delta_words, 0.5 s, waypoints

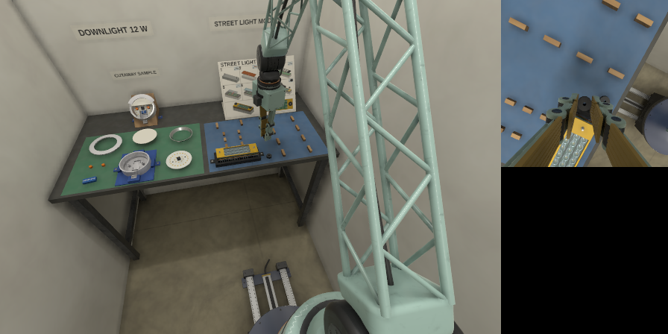R 71 651 793, 1 100 0, 51 0 -86, 24. Camera 755, 0 74 67, 100 0 0

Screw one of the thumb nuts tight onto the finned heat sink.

R left 36 up 4 near 36 tipnear 1 ccw 38 close 10
